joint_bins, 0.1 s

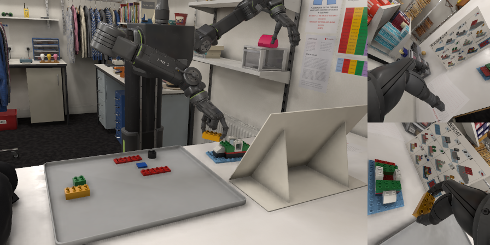R joints 97 38 -118 102 57 -41 58, 563 -105 121, -1 0 -100, 91 42 -1, 58, tips 13 6 105, 20 77 105, 6 76 105, -8 35 48, -18 34 43. L joints -17 124 36 108 103 -64 40, 499 298 424, 0 0 -100, -100 0 0, 81, tips 13 10 103, 18 -89 104, 3 -89 105, -11 -90 102, -24 -88 86. Torso joints 890. Base. Camera 1326 -808 471, -76 58 -29, 59 81 5

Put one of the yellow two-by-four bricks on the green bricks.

125 116 133 125 125 112 148 136 128 128 128 128 128 128 128 128 128 128 128 128 128 128 128 128 128 128 128 128 128 128 255 128 128 128 128 128 128 128 128 128 128 128 128 128 128 128 128 128 128 128
